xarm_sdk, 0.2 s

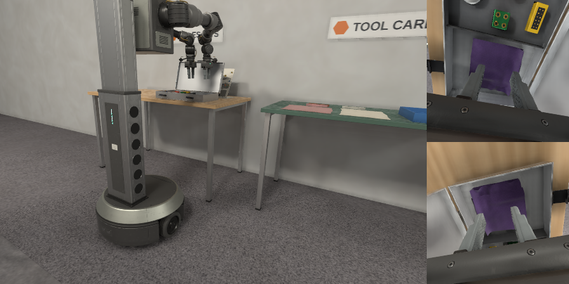R 639 -90 981, 5 2 -100, -100 -4 -5, 42. L 633 58 980, 5 -1 -100, 100 4 5, 42. Base. Camera -963 -1070 1007, 84 47 -28, 50 -87 4
right.set_servo_cartesian([638.6, -89.9, 980.7, -176.9, 0.8, -87.6])
right.set_gripper_position(325)
left.set_servo_cartesian([633.2, 58.3, 980.2, 177.2, 0.7, 92.0])
left.set_gripper_position(327)
base.move(0.0, 0.0, 0.0)

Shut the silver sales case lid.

right.set_servo_cartesian([626.4, -90.6, 995.6, -179.9, -0.3, -87.6])
left.set_servo_cartesian([619.9, 58.1, 996.1, 179.9, 0.0, 92.2])
